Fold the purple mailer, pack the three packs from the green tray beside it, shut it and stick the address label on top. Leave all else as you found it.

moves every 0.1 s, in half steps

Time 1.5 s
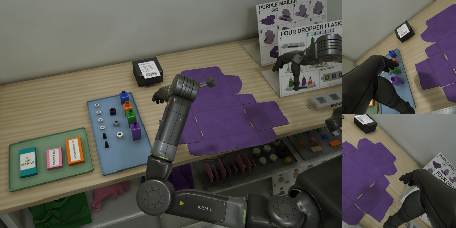C548 R604690474500600500456500590096t515488623i521606624m504606625r487607622l472604602e689668463 L500700439500600500544500410096t515512623i521394624m504394625r487393622l472396602e491694354

R503498499 L503498499
B497503498
B488511494
L501496496 B477521488
B467530482
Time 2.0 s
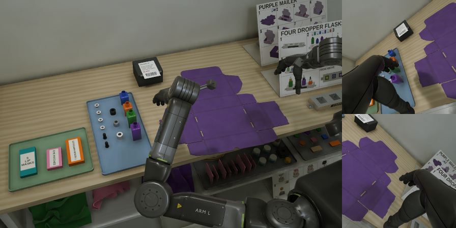C548 R605690467500600499458501591096t515488623i521606624m504606625r487607622l472604602e689668456 L500700435500600499542499409096t515512623i521394624m504394625r487393622l472396602e489694350

B459537478
B457540477
B458539478
B463534481
B471526485
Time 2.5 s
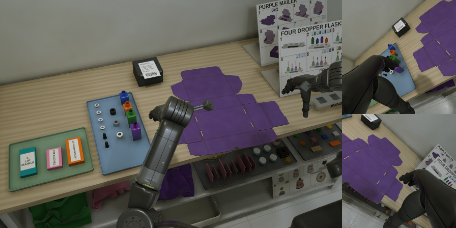C548 R604690440500600500465500594096t515488623i521606624m504606625r487607622l472604602e688668424 L497700415500600500535500406096t515512623i521394624m504394625r487393622l472396602e481694334

R503500502 B482516490
hold
hold
hold
hold
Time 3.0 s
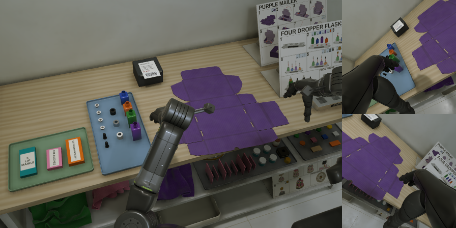C548 R605690438500600499466501594096t515488623i521606624m504606625r487607622l472604602e688668417 L498700415500600499533499406096t515512623i521394624m504394625r487393622l472396602e479694331

hold
hold
hold
hold
hold
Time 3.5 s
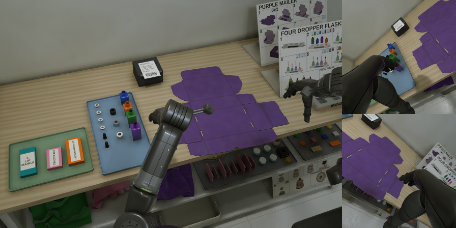C548 R605690437500600500466500594096t515488623i521606624m504606625r487607622l472604602e688668417 L498700414500600500534500406096t515512623i521394624m504394625r487393622l472396602e479694330

R501498498
R497500494496500503500 L502496496
R492504489492498507500
R485508485486498513500e504506500
R478510482482498517500e509508500
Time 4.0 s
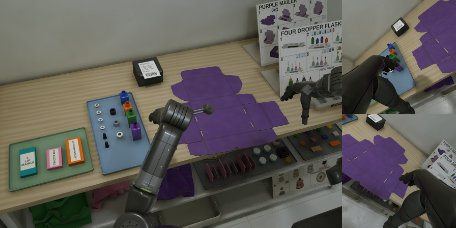C548 R602691434494600493465505594096t515488623i521606624m504606625r487607622l472604602e688669417 L498700413500600500534500406096t515512623i521394624m504394625r487393622l472396602e479694330

R472512476476500524500e503508499
R464512469470500527500e505512503
R460508465462502532500e505516503
R455502460456504535500e505516503
R453496457449508541500e511518501
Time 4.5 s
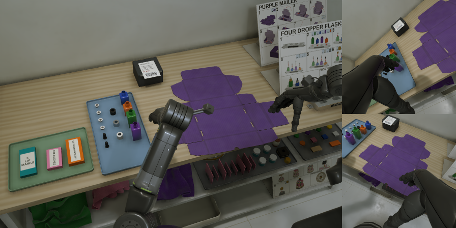C548 R590693425468587463463525590096t515488623i521606624m504606625r487607622l472604602e689672418 L498700414500600500534500406096t515512623i521394624m504394625r487393622l472396602e479694330

R451484456442510544500e511520501
R449472459436514547500e513520500
R450456466429518548500e512526502
R455442478421524551500e511526501
R460428494414528551500e513528500
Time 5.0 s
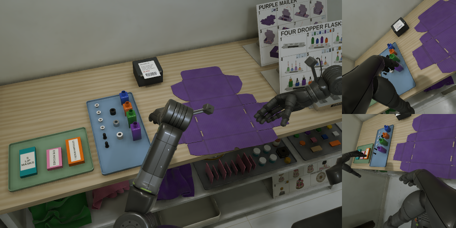C548 R576681415433531433458559569096t515488623i521606624m504606625r487607622l472604602e692677418 L498699414500600500534500406096t515512623i521394624m504394625r487393622l472396602e479694330

R468418517408532553500e517526498
R480414546399536553500e517528498
R493416578393540552500e517530498
R509424607389544552500e517534498
R526442634384548551500e518532496
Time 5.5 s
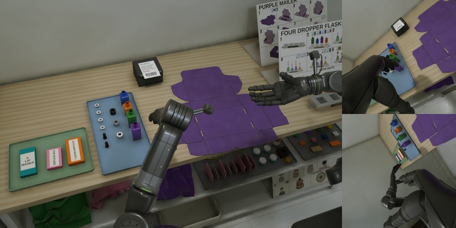C548 R572658435420446473441578519096t515488623i521606624m504606625r487607622l472604602e696684417 L498700414500600500534500406096t515512623i521394624m504394625r487393622l472396602e479694330

R544468655381550550500e519530494
R563498670381552550500e517528493
R575528674378552550500
R575550660376550554500
R562558638373546559500
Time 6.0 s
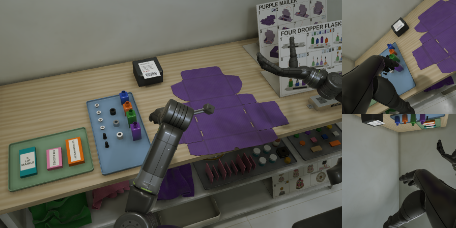C548 R588660477454438564413547483096t515488623i521606624m504606625r487607622l472604602e699691416 L498699414500600500534500406096t515512623i521394624m504394625r487393622l472396602e479694330

R538558607372540565500
R506550569373532573500
R474548532375528576500e431502527
R451546499379524574500e425494526
R440546472382524568500e422494522
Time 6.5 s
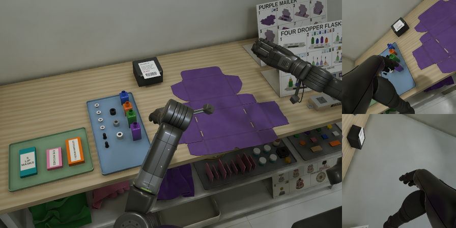C548 R589678495493526596404471500096t515488623i521606624m504606625r487607622l472604602e686692422 L498700414500600500534500406096t515512623i521394624m504394625r487393622l472396602e479694330

R440548452387524560500e424498519
R451548444395528548500
R470548450406532536500
R497546464420534523500
R523546483433536512500e464516503
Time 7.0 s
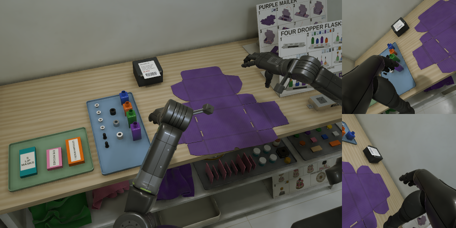C548 R579694482488589543428462558096t515488623i521606624m504606625r487607622l472604602e671692425 L497700413500600500534500406096t515512623i521394624m504394625r487393622l472396602e479694330

R546546499444538502500e474522502
R560546507454536496500e481524501
R565544510464534492500e491518500
R566540508469532490500e494518499
R562538506471528491500e493516501
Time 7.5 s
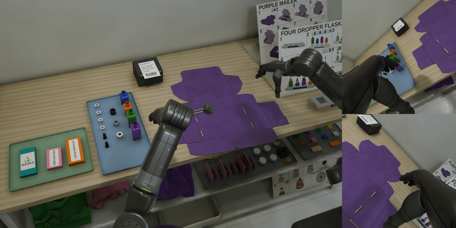C548 R594707482500600504453496588096t515488623i521606624m504606625r487607622l472604602e667698425 L498700414500600500534500406096t515512623i521394624m504394625r487393622l472396602e479694330

R553532503475524491500e494514499
R546528499479520493500e496512500
R536518497483514493500e496508500
R527514496487510495500e496506500
R515508497493506496500
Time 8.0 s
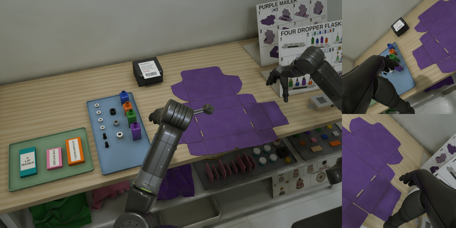C548 R604713481504599488466512593096t515488623i521606624m504606625r487607622l472604602e667701425 L498700414500600500534500406096t515512623i521394624m504394625r487393622l472396602e479694330

R508504498
hold
R503498499500500500500
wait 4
R502496496
R504494497
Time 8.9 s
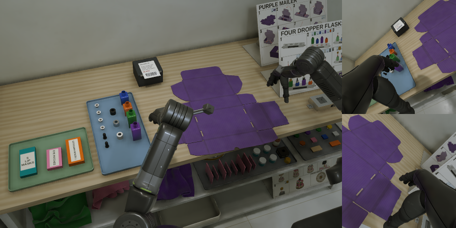C548 R604714481505599487467514593096t515488623i521606624m504606625r487607622l472604602e667701425 L498700414500600500534500406096t515512623i521394624m504394625r487393622l472396602e479694330

R504496497
hold
hold
hold
R502514508 L506524535498504499500
R502532517 L511552572496506500500
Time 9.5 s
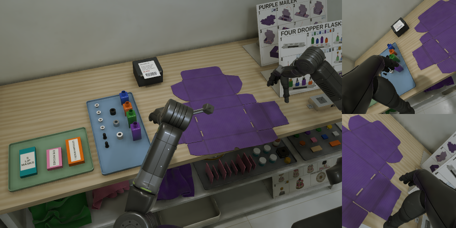C548 R605714481505599487467513593096t515488623i521606624m504606625r487607622l472604602e667701425 L498701416500600500533500406096t515512623i521394624m504394625r487393622l472396602e480695332

R503546524 L515570594494508499500
R502546526 L515566594494508499500
R503542524 L515564592494508499500
R502540522 L514564589496508500500
R503542520 L514566592496510500500
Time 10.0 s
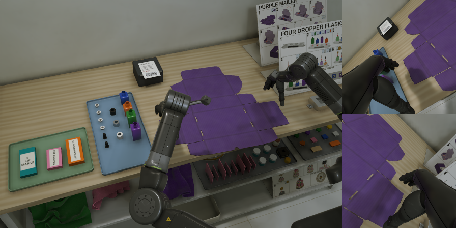C548 R605726488505599487467514593096t515488623i521606624m504606625r487607622l472604602e666706424 L501719440502600493526493404096t515512623i521394624m504394625r487393622l472396602e488700349

R502542522 L514566593496508500500
R501540523500502500500 L514566593496508500500
R501542523 L514564589496508500500
R501536519 L512556579498508499500
R503530515 L511548569498506499500
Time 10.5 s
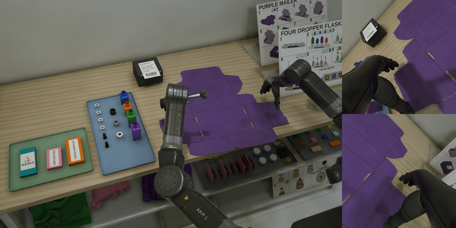C548 R605738494505599486468515594096t515488623i521606624m504606625r487607622l472604602e663709424 L504736463503599487518487403096t515512623i521394624m504394625r487393622l472396602e505702368

R502524513 L508538557499504502500
L506524535499504502500
R500504500
hold
hold
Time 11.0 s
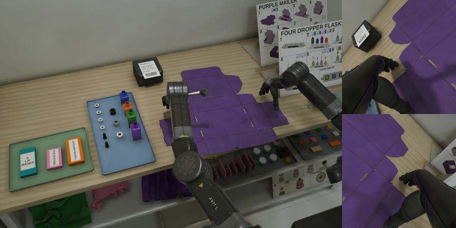C548 R605741496505599487468514594096t515488623i521606624m504606625r487607622l472604602e662710423 L505741471502599486515486402096t515512623i521394624m504394625r487393622l472396602e516699377

hold
hold
hold
L503496495
L502494492
L501496494
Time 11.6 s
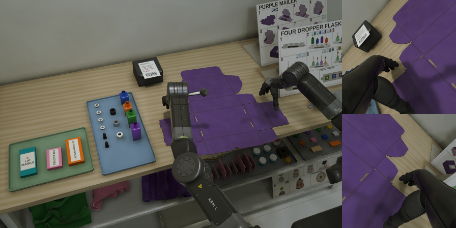C548 R605741496505599487468514594096t515488623i521606624m504606625r487607622l472604602e662710423 L505741471502599486516486402096t515512623i521394624m504394625r487393622l472396602e516699376

hold
R501498498
hold
R501512498 L502512496
R501538498 L502538496
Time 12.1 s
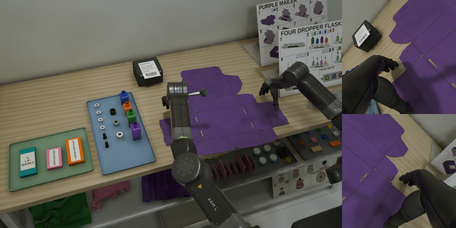C548 R605742496505599487468514594096t515488623i521606624m504606625r487607622l472604602e662711423 L505742471502599486516486402096t515512623i521394624m504394625r487393622l472396602e516700376

R501554498 L502554496
R501544498 L501544498
R503526486 L506524485
R508508464500498500500 L515508460502498501500e448528461
R513508446498496499500 L521506436500496500500e428532443
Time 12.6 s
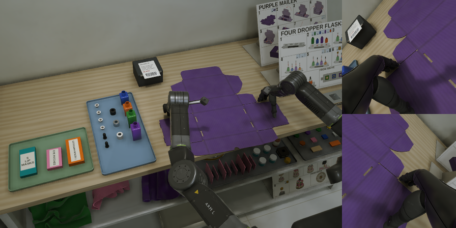C548 R605751494504599488467513594096t515488623i521606624m504610624r487607622l472604602e665717422 L507750468502599487516487402096t515512623i521394624m504392625r487393622l472396602e511707372

R518506437m501495501e553524490 L525504420498496499500
R522506433496496500500e557520487 L527504412496494498500m500503501
R524506429496494500500m500494502 L527504408496494498500
R525504432496494500500m500494502 L527504412496494498500m500505501
R520504445495494497500i500498501m500493502 L522504430i500501500
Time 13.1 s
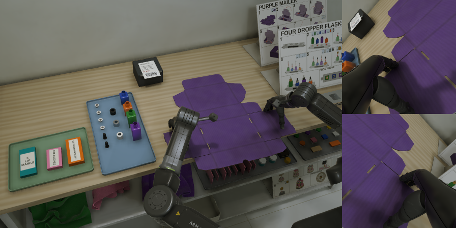C548 R609751479504599489463512592096t515488623i521606624m504609625r487607622l472604602e680722418 L512751450502599489520489403096t515512623i521394624m504391625r487393622l472396602e495714355

R514506462 L516504449495496497500m501505501
R507506479 L508504472
R504502493m500494501 L501500489m501504501
R501488503 L498486504496500500500i500501501
R498466508m500494502 L497464510m500505502
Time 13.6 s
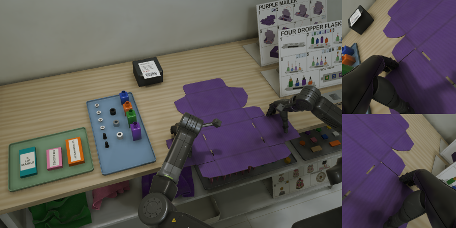C548 R612750474505599488462513591096t515488623i521605625m504605625r487607622l472604602e682723417 L515750442503599487522487403096t515512623i521395624m505394625r487393622l472396602e492714351

R498428508i500501500m500496501 L498426508i500500501m499503501
R499410502m500502500 L500410500m499498500
R502438496m500504499 L502438496i500499500
R502478496500500500500m500504499 Lm500497499
hold
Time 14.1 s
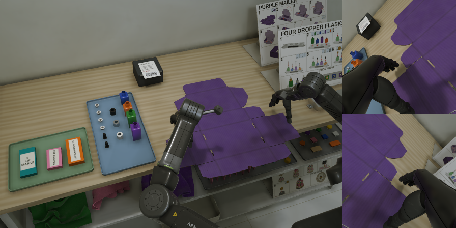C548 R611736475506599487462514591096t515488623i521604625m504605626r487607622l472604602e679716420 L514736443503599487522486403096t515512623i521395624m504394626r487393622l472396602e493708355

hold
hold
hold
hold
Li499500500m500509500r500504501
Li497500500m500535493r500524499l501512505
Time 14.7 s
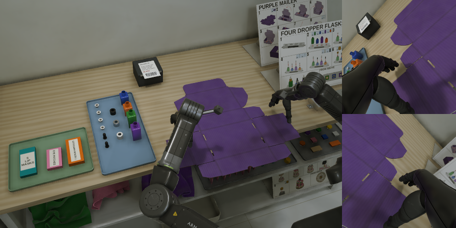C548 R611737475505599487462514591096t515488623i521604625m504606625r487607622l472604602e679716420 L514736443503599487522486403096t515512623i521394624m504396625r488394622l472396602e493708355

Li495500500m501555471r501558481l504543504
Li495500500m502549454r502560455l507563481
Lm501527461r503539450l506550456
Lm501508477r501511466l503523457
Lm501501492r501501488l500502475
